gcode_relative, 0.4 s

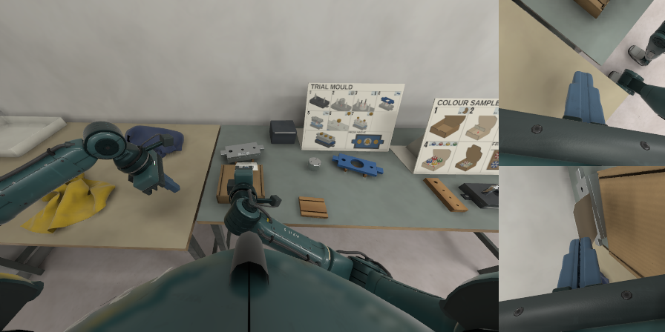R 475 12 136, 94 -1 -34, -34 -1 -94, 0. L 406 220 140, 14 -31 -94, -91 -40 -1, 0. Base. Head 0 46. Camera 110 0 537, 70 0 -72, 0 -100 0

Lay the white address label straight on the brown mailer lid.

T1 G91 G1 X-3.3 Y14.6 Z0.2 A0.0 B0.0 C0.0 S4.4
